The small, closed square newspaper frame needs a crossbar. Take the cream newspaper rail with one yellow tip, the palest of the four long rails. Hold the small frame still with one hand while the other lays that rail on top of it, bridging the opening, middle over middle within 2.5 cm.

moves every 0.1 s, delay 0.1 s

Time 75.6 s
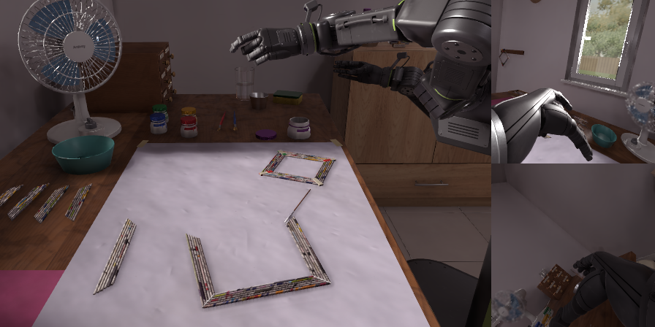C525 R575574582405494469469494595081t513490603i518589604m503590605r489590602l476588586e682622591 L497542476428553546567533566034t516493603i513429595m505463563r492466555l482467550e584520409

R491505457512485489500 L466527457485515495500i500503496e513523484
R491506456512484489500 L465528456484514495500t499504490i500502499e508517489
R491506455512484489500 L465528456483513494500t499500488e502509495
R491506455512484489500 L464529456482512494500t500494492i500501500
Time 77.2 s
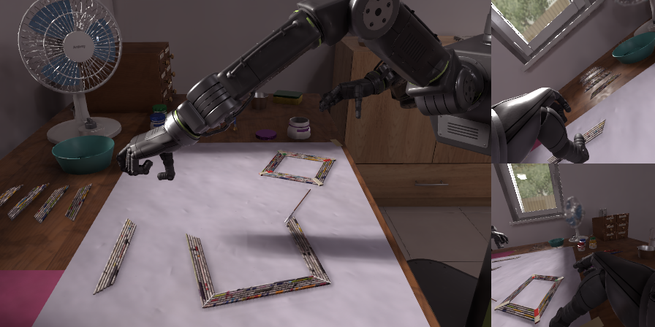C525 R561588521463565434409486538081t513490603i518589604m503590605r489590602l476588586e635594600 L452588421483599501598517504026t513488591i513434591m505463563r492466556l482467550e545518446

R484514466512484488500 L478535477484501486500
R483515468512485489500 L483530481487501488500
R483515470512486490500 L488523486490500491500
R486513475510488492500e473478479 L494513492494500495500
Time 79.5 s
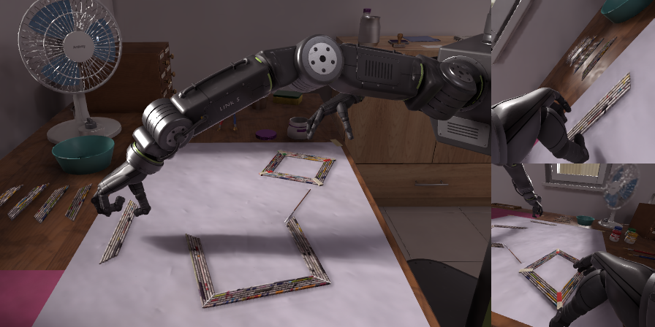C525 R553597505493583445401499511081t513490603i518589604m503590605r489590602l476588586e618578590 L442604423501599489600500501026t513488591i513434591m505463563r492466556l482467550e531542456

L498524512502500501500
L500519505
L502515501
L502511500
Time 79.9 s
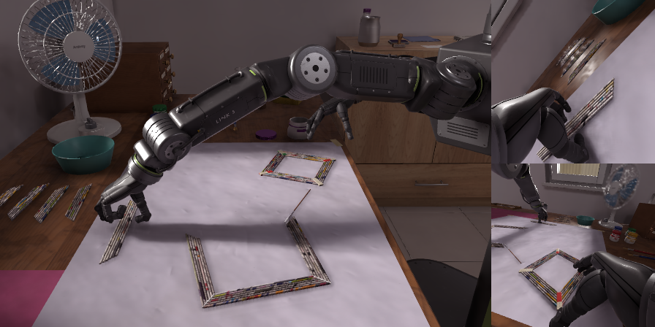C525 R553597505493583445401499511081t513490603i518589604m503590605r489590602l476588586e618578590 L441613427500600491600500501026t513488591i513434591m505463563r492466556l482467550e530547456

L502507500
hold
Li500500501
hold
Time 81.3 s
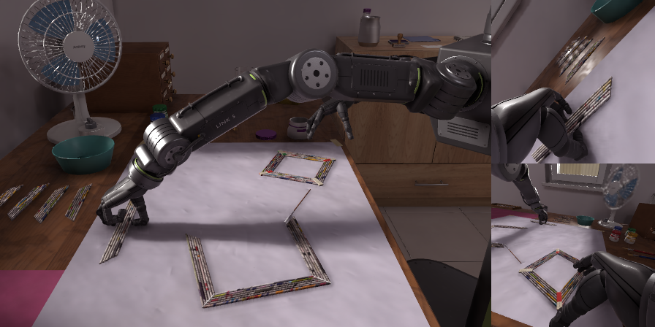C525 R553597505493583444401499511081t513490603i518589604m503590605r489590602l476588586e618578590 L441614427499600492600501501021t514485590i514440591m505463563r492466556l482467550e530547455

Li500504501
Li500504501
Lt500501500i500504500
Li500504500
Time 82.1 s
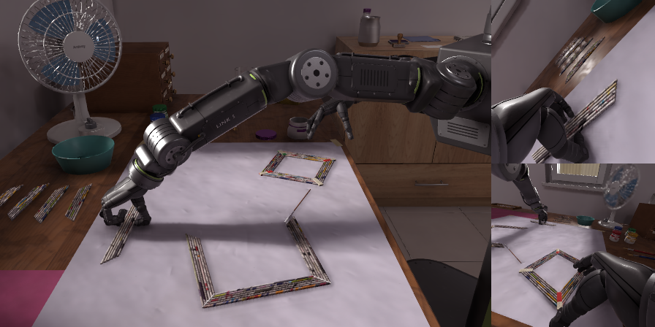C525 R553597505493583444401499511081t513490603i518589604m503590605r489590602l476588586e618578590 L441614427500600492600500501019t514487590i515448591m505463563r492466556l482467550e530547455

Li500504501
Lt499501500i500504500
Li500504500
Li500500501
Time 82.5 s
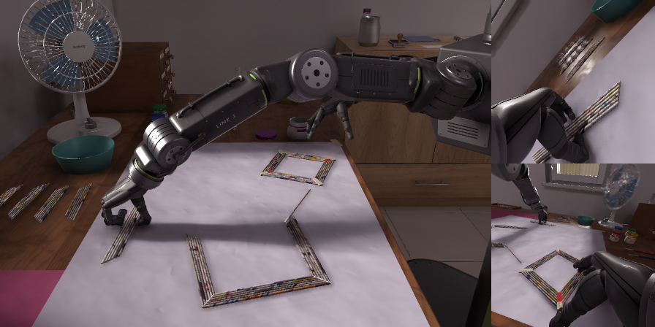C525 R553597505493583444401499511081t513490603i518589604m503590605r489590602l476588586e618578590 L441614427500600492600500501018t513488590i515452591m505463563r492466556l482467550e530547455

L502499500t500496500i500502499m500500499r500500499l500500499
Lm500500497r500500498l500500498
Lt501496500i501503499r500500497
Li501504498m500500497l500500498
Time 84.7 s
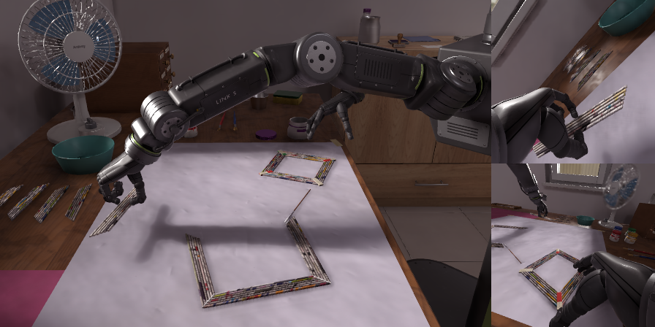C525 R553597505493583444401499511081t513490603i518589604m503590605r489590602l476588586e618578590 L441601427500600492600500501013t512482592i523451594m505462553r491464547l482465543e532539455

R482503498e491483494 L506496508500508500500
R474510498e488478491 L509495514500513500500t504495497i494512492
R471516498500501500500e488486487 L513493519500518500500
R478519499e492496489 L518492524500521500500
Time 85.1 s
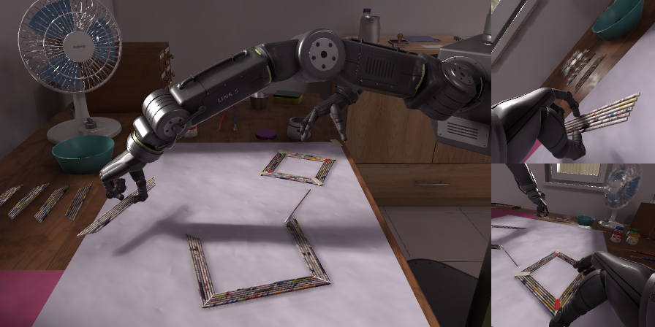C525 R546599504494583445401500511081t513490603i518589604m503590605r489590602l476588586e615572587 L443600430499600491600500490014t514482592i517450594m505462553r491464547l482465543e534535454

R487519500 L522492527500523500500i503512493
R496517500 L527492528500523500500e512474495
R500514500 L530493528500523500500
R501509500 L533493528500523500500
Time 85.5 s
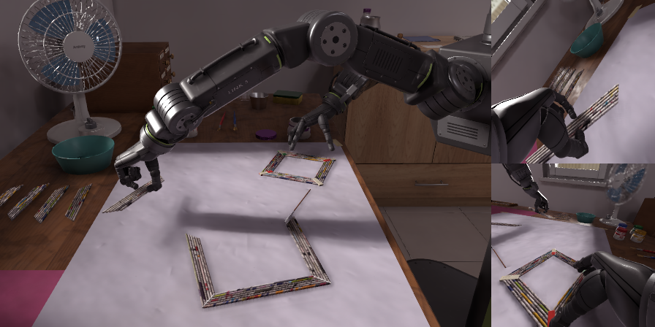C525 R541606504494583444401500511081t513490603i518589604m503590605r489590602l476588586e614574586 L450598439496600491593500464009t515480591i518456591m505462553r491464547l482465543e539524452

L535494528500524499500t499494498i499506498r500499499
R501502500 L537495528500524499500t499499501i498496504m500501510r500502508l501502507
L536497527501522499500t499496501
L526498518501515499500t500497501
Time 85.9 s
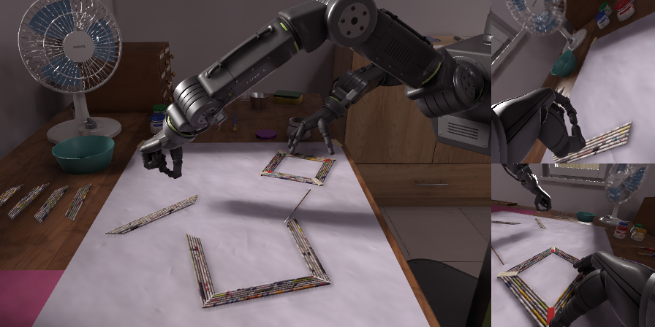C525 R541607504493583445401499511081t513490603i518589604m503590605r491591602l476588586e614575586 L461596449494600492579500439001t515475589i517461589m505463558r491466551l482466547e546516448

Rr498499501 Lt500496501r500500502
Rr497499501 Lt500495500
Lt500494500
R501500500500500500500 L501499500500500500500t500494500
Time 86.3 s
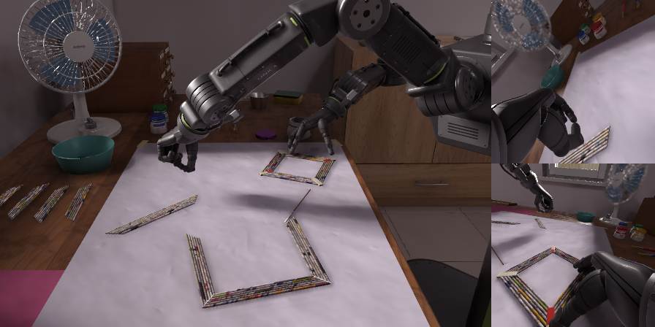C525 R541607504493583445401499512081t513490603i518589604m503590605r491590602l476588586e614575585 L466596453494600494573500432000t514470590i516457591m505463563r491466555l482467550e547514447

Rr497499500 Lt500495500
R501500500r496499500 Lt500495500i500501500
Lt501498498i501503498m500500499
Lt501495496i501507496m500500497r500500498l500500498
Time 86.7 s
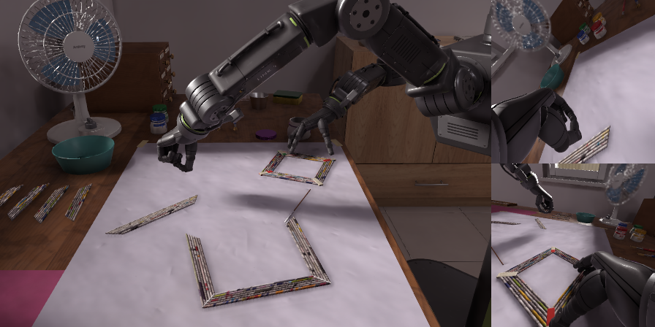C525 R541607504492583445401498511081t513490603i518589604m503590605r490590602l476588586e614575586 L466596453494600494573500432000t514466591i516456592m505463562r491466555l482467550e547514447

L501499500t502493495i502509495m500500498
L500500498t501497498i501503497
L499501495501500499500t500507501i499490501m500500501r500500501l500500501
R501501500 L498502491502501498500t499518501i498479501r500500502
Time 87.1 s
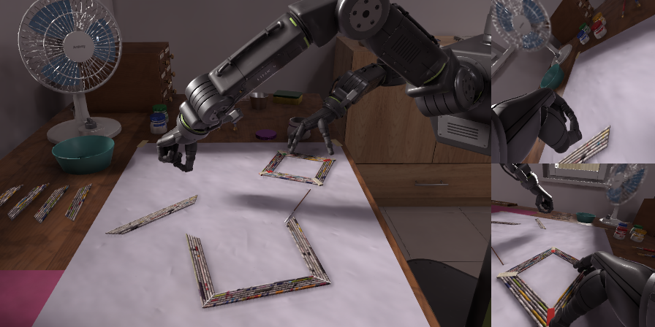C525 R541607504492583445401498511081t513490603i518589604m503590605r489590602l476588586e614575586 L466596452494600494573500432000t515467590i516456591m505463561r491466554l482467548e547515447

R501502500499500498500 L496504487502502498500t498519501m500500502
L494507483503503497500i498486500e487520497
L493510480505503496500e484527497
L492514480506503494500t500502499e481534497
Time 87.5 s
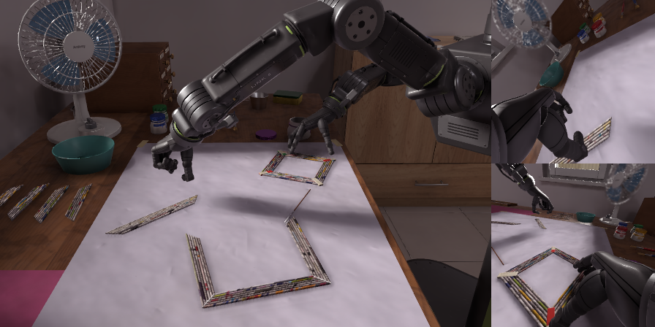C525 R541607504493583444401499511081t513490603i518589604m503590605r489591602l476588586e614575586 L464599447498600498571500430023t513485591i514436592m505463562r491466555l482467550e543521445

L493516482506504494500e481539495
L495518485505504494500e484538495
Rr497498501 L497520489504503496500e488535494
L499519493
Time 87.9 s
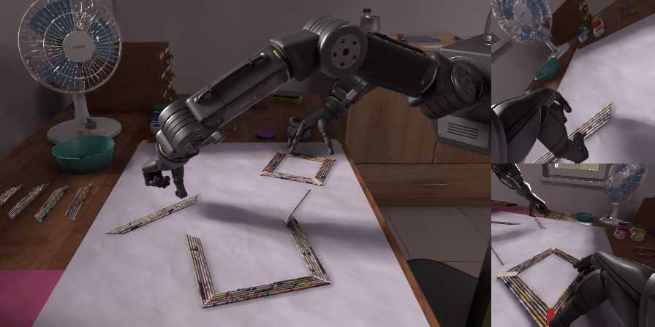C525 R541607504493583445401499512081t513490603i518589604m503590605r490591602l476588586e614575586 L462605442506600504568500427025t513486590i513435592m505463563r491466555l482467550e538533444

L500517496
L501513498501500500500
R501503500 L501511499
Rr497497501 L501509500
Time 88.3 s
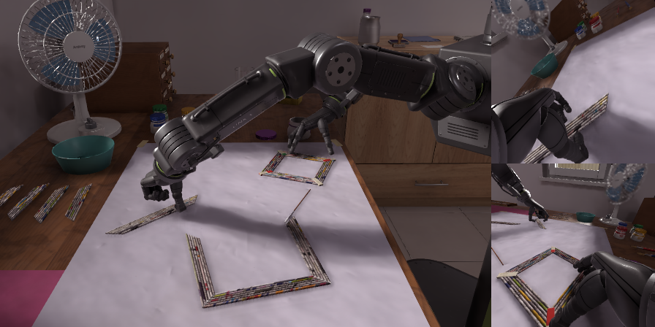C525 R541607504493583445401499512081t513490603i518589604m503590605r490591602l476588586e614575586 L462611440506600506568500426025t513486590i513435592m505463563r491466555l482467550e536538442

L501508501
L501508501
Rr497497502 L501507500
hold
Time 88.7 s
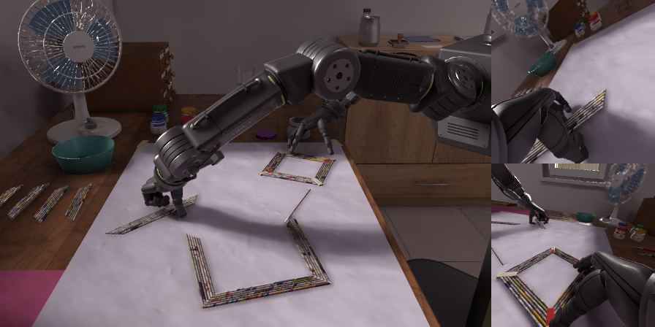C525 R541607504492583445401499512081t513490603i518589604m503590605r490590602l476588586e615575586 L461613441506600506568500426024t513486590i514435591m505463563r491466555l482467550e536540442

hold
hold
Rr496497501 Lt500496500i500504500
L501500500i500505500
hold
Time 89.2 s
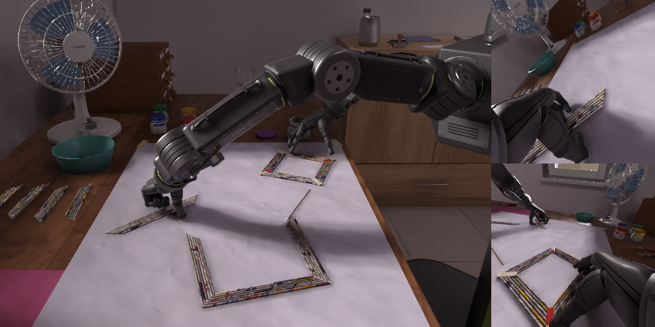C525 R541607504492583445401498512081t513490603i518589604m503590605r490590603l476588586e614575586 L461614441506600506568501426021t513484590i514437591m505463563r491466555l482467550e536541442

Li501505500
Rr496497500 Lt501498500i501504500
Li501504501
Lt501497501i500504501
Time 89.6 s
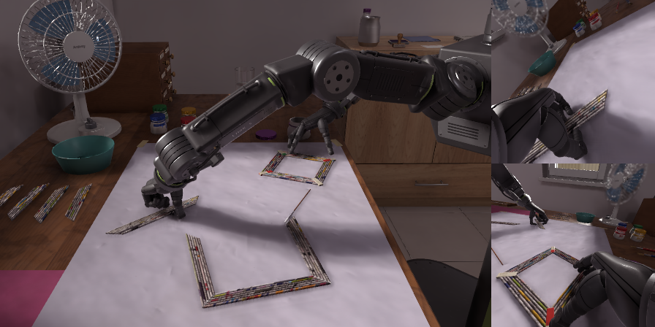C525 R541607504492583445401498512081t513490603i518589604m503590605r490590602l476588586e614575586 L461614441506600506568500426016t514481590i515443591m505463563r491466555l482467550e536541442

Lt500497501i500504501
L502500500t500496500i500505500
Lt500500499i500501499
Rr496496502 Lt500497499i500503498m500500498r500500499l501500499
Li501504498m500500497r500500497l501500498
Rr495496502 Lt501496499
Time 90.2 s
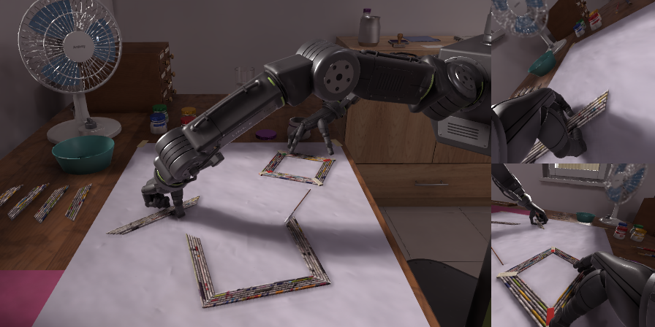C525 R541607504492583445401498511081t513490603i518589604m503590605r490591602l476588586e614575586 L462614441506600506568500426012t514479590i514445591m505463561r491466554l482467549e536540442

Li501505498m500500497l500500498
Lr500500498l500500498
Lm500500497r500500498
hold
Lt500497499m500500497r500500498l500499498
hold
L501500500
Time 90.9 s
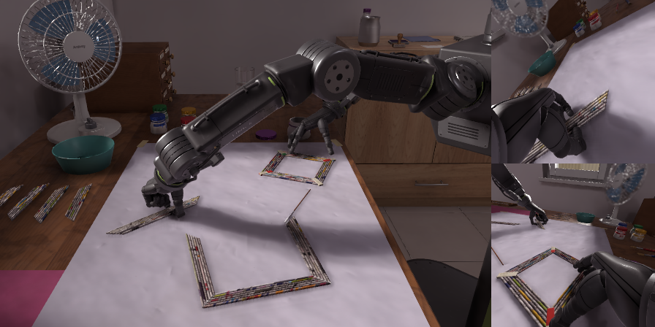C525 R541607504492583445401498511081t513490603i518589604m503590605r489590602l476588586e614575586 L462614441506600506568500426012t514478591i515445591m506463555r492466550l482466545e536540442

Rr496495501 L501497500m500499498r500499498l500499499
L501493500
L501490500
L501487500
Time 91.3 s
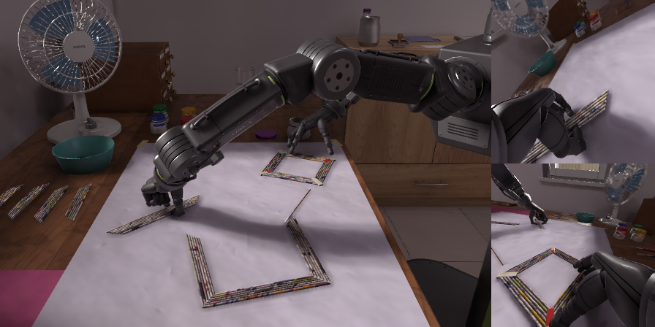C525 R541607504492583445401498511081t513490603i518589604m503590605r490590602l476588586e615575586 L461612440506600506568500426013t514479591i515445591m505462553r492465548l482465544e536539442

L501485501
L501483501r500499499l500500499
L501480501
L501481500
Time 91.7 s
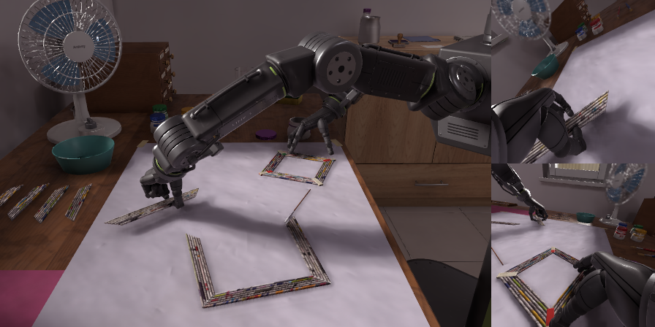C525 R541607504492583445401498511081t513490603i518589604m503590605r490590602l476588586e615575586 L461607441506600506568500426013t514479591i515445591m506462553r492465547l481465543e537536443

Rr496496502 L502486500
hold
hold
L501499500
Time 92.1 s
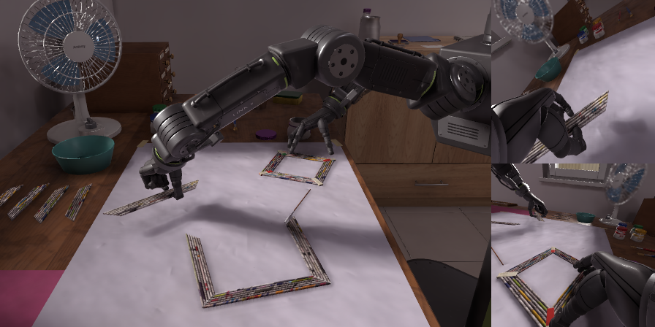C525 R541607504492583445401498511081t513490603i518589604m503590605r490590602l476588586e615575586 L462603441506600506568500426013t514479591i515445591m506462553r492465547l481465543e538534443

hold
L502499501
L509497505500503500500
L519495511500507500500
L533492519500513500500
L545490526500517500500
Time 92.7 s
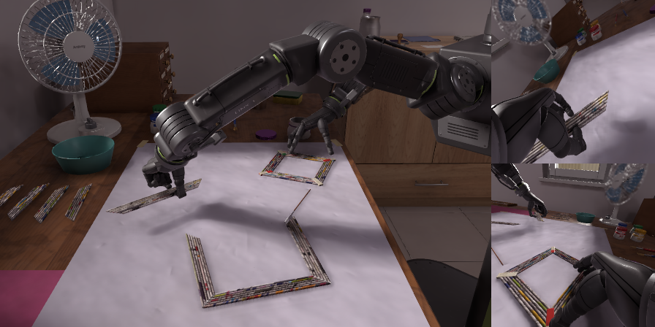C525 R541607504492583445401498511081t513490603i518589604m503590605r490590602l476588586e615575586 L465602443506600506564500423013t514479591i515445591m505462553r492465547l481465543e540528443

L554489531500519500500
L558489534500520499500
L559490535500521499500
L559492535500522499500
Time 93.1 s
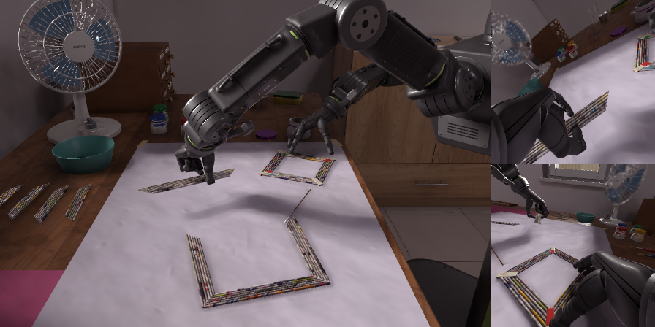C525 R541607504492583445401498511081t513490603i518589604m503590605r490590602l476588586e614575586 L483599454507600504545500411013t514479591i515445591m506462553r492465547l481465543e549514445

L559493535500522499500
Rr496495501 L558494534500523499500
L556496533500523499500e519478510
L554497532500524499500
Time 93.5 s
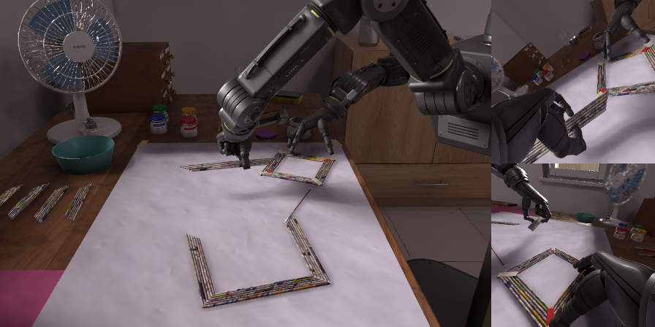C525 R541607504492583445401498511081t513490603i518589604m503590605r490590602l476588586e614575586 L503597466508600501521500402013t514479591i515445591m506462553r492465547l481465543e557504447

L552499531500524499500
L549501529500524499500e512491500
L546503527500524499500e509495495
L543505525500524499500e506498495
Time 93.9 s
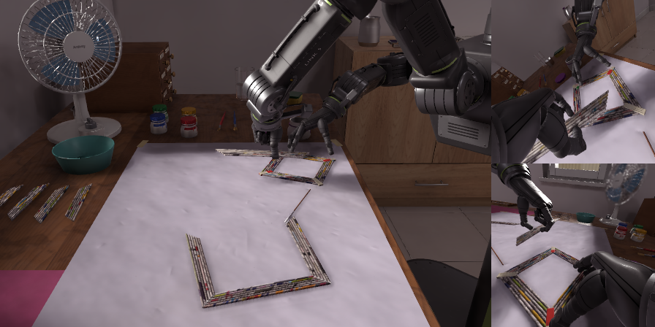C525 R541607504492583445401498511081t513490603i518589604m503590605r490590602l476588586e614575585 L520597476508600499492499400013t514479591i515445591m505462553r492465547l481465543e563499448

L543510525500523499500
L542516525500521499500
L536522522501514499500t500496498i501505499
L527527516501508500500
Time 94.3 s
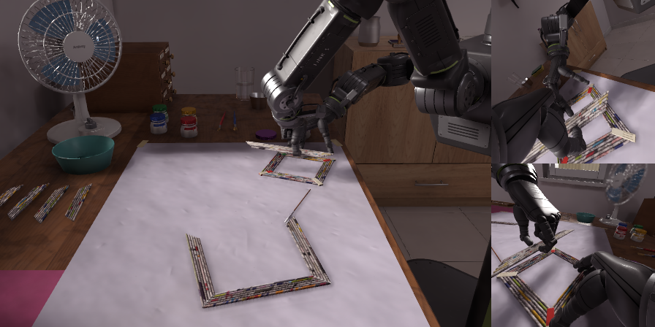C525 R541607504492583445401498511081t513490603i518589604m503590605r490590602l476588586e614575585 L535601485508600496466499406013t514479591i515445591m506462553r492465547l481465543e562500448

L516525509
L508521504
L503516501
L501513500
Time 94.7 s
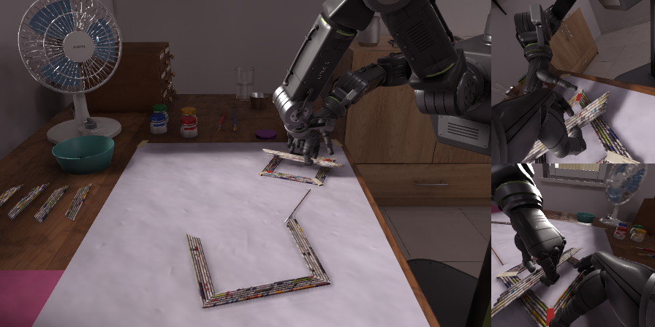C525 R541607504492583445401498511081t513490603i518589604m503590605r490590602l476588586e614575585 L540610488508600497462500407012t514478591i515445592m506462553r492465547l481465543e557504447

L501508500
hold
hold
hold
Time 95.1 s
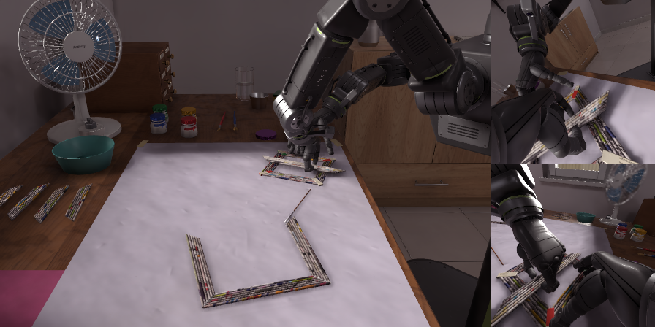C525 R541607504492583445401498511081t513490603i518589604m503590605r490590602l476588586e614575585 L540612488508600497462500407012t514478590i515445592m506462553r492465547l481465543e556506447

hold
Lt500498499i500503499
Lt500500501i500501500
Rr496494502 Lt500501500i500499500
L500500500t500502500i500498500
Lt500503501i500497500
Lt500504501i500497500
Lt499507500i499492500m500501503r500500502l501501502
Lt499505500i499494499m500500505r500501503l501502503
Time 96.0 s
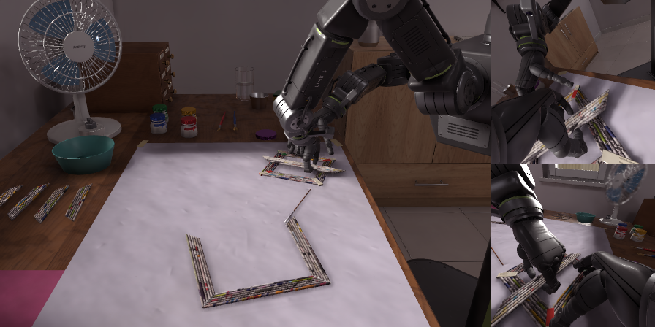C525 R541607504492583445401498511081t513490603i518589604m503590605r490590602l476588586e614575585 L540612488508600497462500407020t514483591i515439592m506462554r492465548l482465543e556506447

Lt499503499i499496499m500500505r500503504l501502504
Lm500500505r500501505
Lm500501504
Lm500501503r500499503l500500501
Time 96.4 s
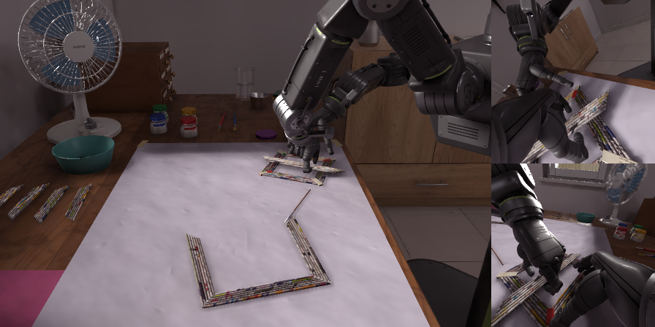C525 R541607504492583445401498511081t513490603i518589604m503590605r490590602l476588586e614575585 L540612488508600497462500407024t513486590i514435592m506463560r492466553l482467547e556506447

Lr500500502l500500501
Ll500500501
Lm500500501r500500501l500500501
L501499500l500500502
L501496500
L500492500
L500487499500499502500
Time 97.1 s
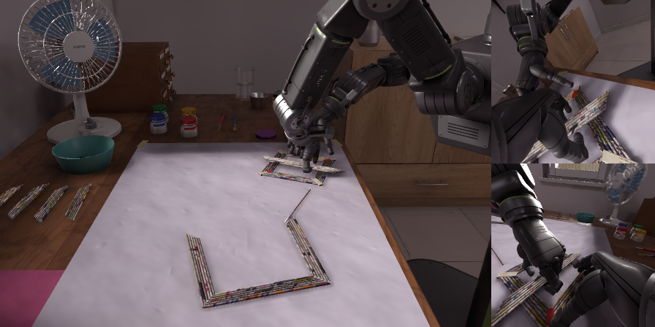C525 R541607504492583445401498511081t513490603i518589604m503590605r490590602l476588586e614575586 L540612488508600497462500407024t513486590i514435592m505464563r492466555l482467550e556505447

L499482499502498505500
R502499500 L497478498504496509500
R502494500 L493476497506495514500
R502486500 L488475495507494517500
